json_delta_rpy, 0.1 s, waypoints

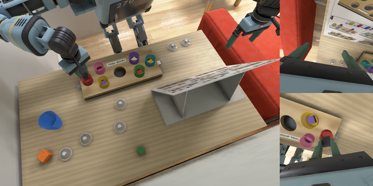R 320 -377 107, -1 0 -100, 37 -93 -1, 26. L 561 276 192, 0 -1 -100, -15 -99 1, 110. Base. Camera 784 -329 732, -37 19 -91, 48 88 -1

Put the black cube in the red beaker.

{"right": {"position": {"x": 0.3, "y": -0.8, "z": -14.9}, "grip": 0.00}, "left": {"position": {"x": -0.5, "y": 0.7, "z": 0.3}, "rotation": {"roll": 0.2, "pitch": 0.1, "yaw": 0.4}}, "base": {"forward": -0.4, "left": 0.0, "turn_left": 0.0}}
